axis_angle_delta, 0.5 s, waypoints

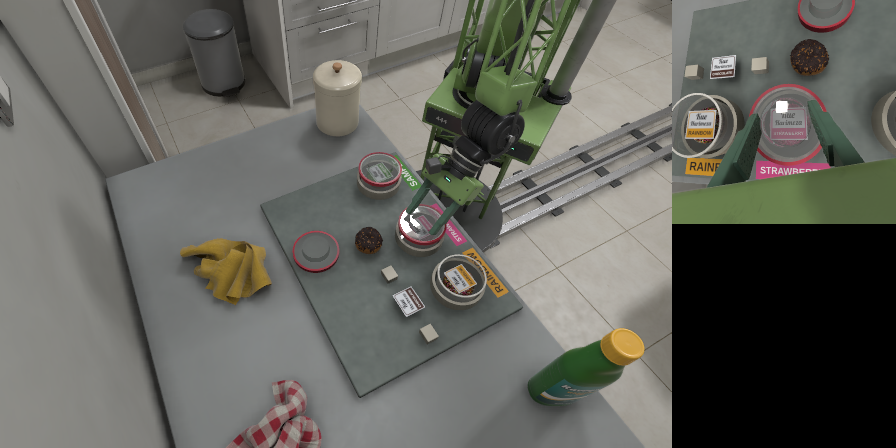R 657 79 79, 60 -20 -78, -31 -95 0, 60. Camera 1205 220 834, -48 -32 -82, -55 84 0

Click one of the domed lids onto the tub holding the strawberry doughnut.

position: 0.0 0.0 0.5; rotation: 0.23 0.97 -0.05 1.1; gripper: 5.5
